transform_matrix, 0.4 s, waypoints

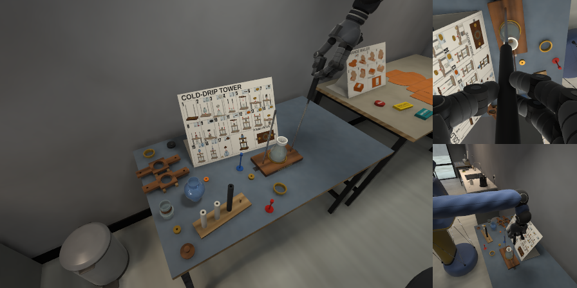R 798 -540 450, -4 38 -93, -100 -4 3, 9, tips 0 -17 176, 15 14 178, -15 15 178. Base. Head -10 43. Camera 138 -23 774, 72 -13 -69, -18 -98 0
matrix: 0.030 -0.999 -0.039 0.798 -0.926 -0.043 0.376 -0.540 -0.377 0.025 -0.926 0.450; gripper: 0.009; thumb: 0.000 -0.017 0.176; index: 0.015 0.014 0.178; middle: -0.015 0.015 0.178
base: 0.000 0.000 0.000
head: -0.178 0.752

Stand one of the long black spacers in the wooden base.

matrix: 0.030 -0.999 -0.040 0.798 -0.926 -0.043 0.376 -0.540 -0.377 0.025 -0.926 0.443; gripper: 0.000; thumb: 0.000 -0.007 0.172; index: 0.015 0.007 0.175; middle: -0.015 0.006 0.174
